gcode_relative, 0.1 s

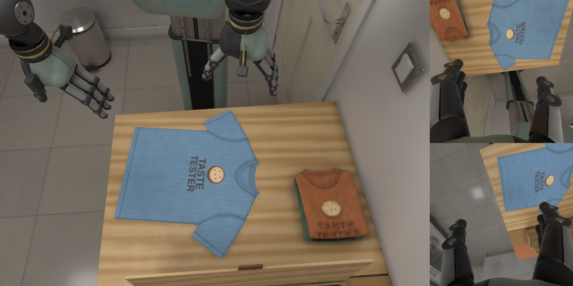R 459 -157 398, 0 0 -100, 0 100 0, 126, tips 0 -75 145, 23 74 147, 0 74 147, -23 74 147. L 359 199 414, 0 0 -100, 0 -100 0, 126, tips 0 76 145, 23 -74 147, 0 -74 147, -23 -74 147. Base. Camera 791 221 925, -46 -9 -88, -16 99 -2

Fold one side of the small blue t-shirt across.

T1 G91 G1 X1.2 Y1.0 Z-6.7 A0.0 B0.0 C2.0 S126.1
T1 M100 (thumb) 0.0 3.0 0.0
T1 M100 (index) 0.0 -3.0 0.0
T1 M100 (middle) 0.0 -3.0 0.0
T1 M100 (ring) 0.0 -3.0 0.0
T2 G91 G1 X3.1 Y-0.2 Z-5.8 A0.0 B0.0 C2.0 S126.1
T2 M100 (thumb) 0.0 -4.0 0.0
T2 M100 (index) 0.0 4.0 0.0
T2 M100 (middle) 0.0 4.0 0.0
T2 M100 (ring) 0.0 4.0 0.0
